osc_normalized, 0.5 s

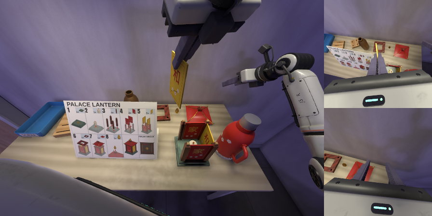R 743 -169 264, 64 31 -71, 43 -90 0, 60. L 444 76 461, 47 34 -81, 58 -81 0, 3. Base. Camera 147 25 585, 67 22 -71, 31 -95 0

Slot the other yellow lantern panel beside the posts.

[0.000, 0.000, 0.000, 0.000, 0.000, 0.000, 0.06, -0.141, -0.349, -0.446, 0.013, 0.001, -0.378, 1.00, 0.000, 0.000, 0.000]
